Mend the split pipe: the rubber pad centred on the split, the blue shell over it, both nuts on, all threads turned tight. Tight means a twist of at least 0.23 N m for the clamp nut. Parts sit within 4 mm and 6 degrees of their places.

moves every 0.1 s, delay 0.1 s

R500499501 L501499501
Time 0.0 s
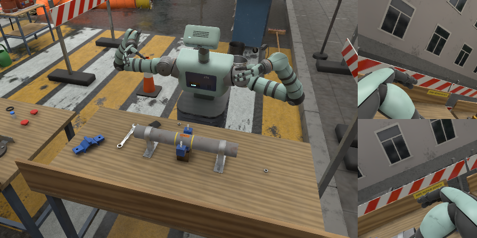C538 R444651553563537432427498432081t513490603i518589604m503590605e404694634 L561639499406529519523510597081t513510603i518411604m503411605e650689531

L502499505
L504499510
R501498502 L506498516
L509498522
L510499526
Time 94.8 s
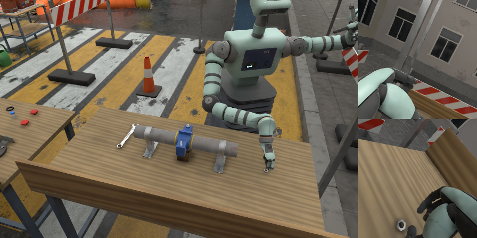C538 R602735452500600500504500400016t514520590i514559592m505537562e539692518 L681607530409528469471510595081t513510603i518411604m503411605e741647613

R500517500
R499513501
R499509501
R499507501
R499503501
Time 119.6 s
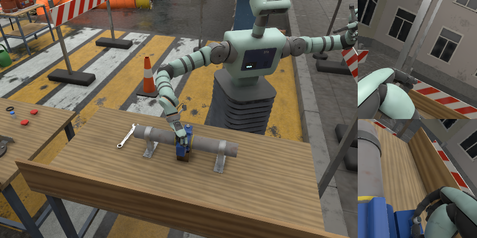C538 R502709460501600497543497410006t509526591i516551593m505538553e481668553 L680607530409529469471510595081t513510603i518411604m503411605e741647613

R500499501500500500500
Rt511523483
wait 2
Rt510521486i503480485
Rt505509496i501490495
Rt500499500i500501500
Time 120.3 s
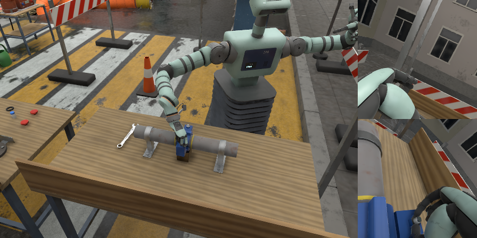C538 R502709460501600497544497410006t509526591i516551593m505538553e481668553 L680607530409529469471510595081t513510603i518411604m503411605e741647613

hold
Rt500498500i500502500
Rt500497500i500503500
Rt500495500i500505500
Rt502493500i498507499m500499504
Rt504496500i498505499m500500505
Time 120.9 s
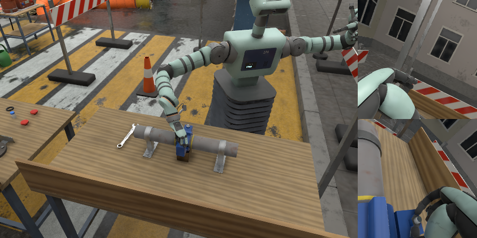C538 R502709460502600497544497410012t509522591i516555593m505538553e481668553 L680607530409529469471510595081t513510603i518411604m503411605e741647613

Rt504499500m500500506
Rt503501500m500500505
Rm500500504
Rm500500503
Rm500500502
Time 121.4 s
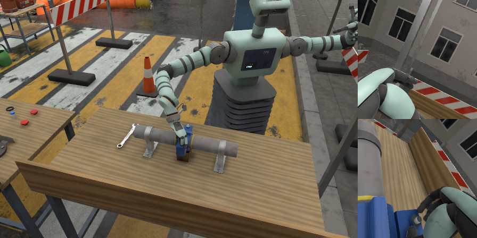C538 R502709460501600497544497410016t513520591i514559592m505537561e481668553 L680607530409529469471510595081t513510603i518411604m503411605e741647613

Rt501500500
R500498501
R499493501
R499486501499501500500t500498500i499502500
R500478504496501502500t499493500i499507500
R502471509492500503500t499488502i499512503
R506466519487500505500t499484508i499516509
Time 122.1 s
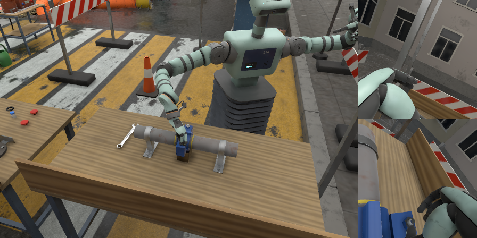C538 R502705460501600496543496410017t514519591i514560592m505537562e479665555 L680607529409529469471510595081t513510603i518411604m503411605e741647613

R511466529483500506500t499487509i499513509e486487542
R513470532483499506500i500508506e490503541
R511475529486500505500t500497503e494513535
R508481522489500504500t500498502
R505487515492500503500t500499501
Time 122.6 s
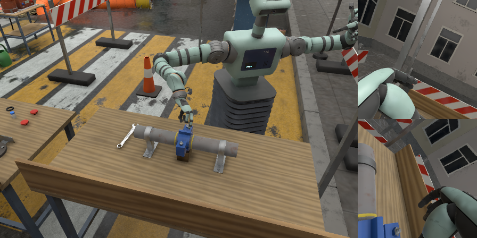C538 R506689471491595470545476414044t513501600i513579601m505537562e474662574 L680607530409529469471510595081t513510603i518411604m503411605e741647613

R502493508
hold
R500498502500500500500
hold
hold
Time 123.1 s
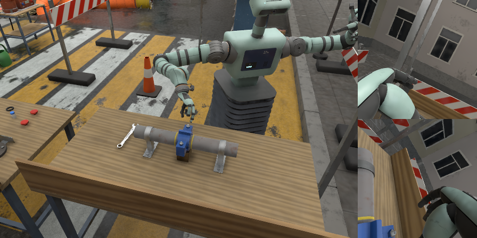C538 R508684476488591461545470416045t513500601i513579602m505537562e474665579 L680607529409529469471510595081t513510603i518411604m503411605e741647613

hold
hold
hold
hold
hold
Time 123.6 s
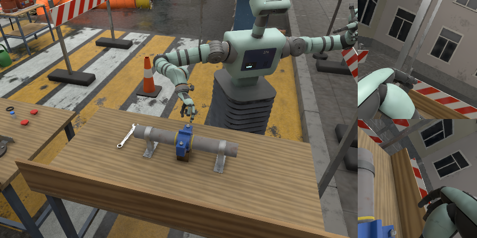C538 R508684476488591461545470416045t513500601i513579602m505537562e474665579 L680607530409529469471510595081t513510603i518411604m503411605e741647613

hold
hold
hold
hold
hold
